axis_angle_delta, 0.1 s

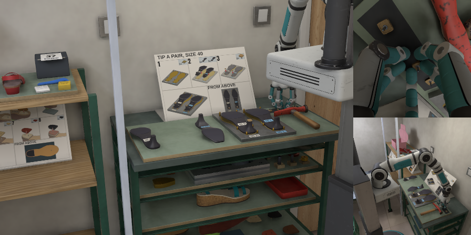R 589 -244 31, 0 0 -100, 18 98 0, 23, tips 0 -19 145, 17 -6 145, 12 15 146, -13 16 146, -18 -6 145. Base. Camera -843 1060 665, 83 -45 -34, -49 -87 -3

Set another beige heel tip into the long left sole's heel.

position: 0.0 0.0 1.2; gripper: 2.0; thumb: 0.0 0.0 0.0; index: 0.0 0.0 0.0; middle: -0.2 -0.1 -0.1; ring: 0.2 -0.1 -0.1; little: 0.0 0.0 0.0
